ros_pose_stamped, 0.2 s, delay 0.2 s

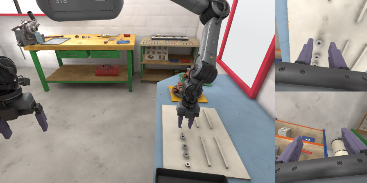R 308 -243 259, 0 0 -100, 0 100 0, 94. L 295 380 84, 0 0 -100, 41 91 0, 38. Base. Camera 753 -5 613, -82 25 -52, 30 95 -1
right_pose: {position: {x: 0.3078, y: -0.2430, z: 0.2590}, orientation: {x: 0.000, y: -1.000, z: 0.000, w: 0.000}}
right_gripper: {position: 0.0940}
left_pose: {position: {x: 0.2950, y: 0.3797, z: 0.0843}, orientation: {x: 0.208, y: 0.978, z: -0.002, w: 0.002}}
left_gripper: {position: 0.0383}
base: {forward: 0.0000, left: 0.0000, turn_left: 0.000}

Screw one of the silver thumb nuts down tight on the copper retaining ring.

right_pose: {position: {x: 0.3075, y: -0.2428, z: 0.2589}, orientation: {x: 0.000, y: -1.000, z: 0.000, w: 0.000}}
left_pose: {position: {x: 0.3167, y: 0.3681, z: 0.0572}, orientation: {x: 0.211, y: 0.977, z: -0.001, w: 0.002}}
base: {forward: -0.0001, left: 0.0001, turn_left: 0.000}
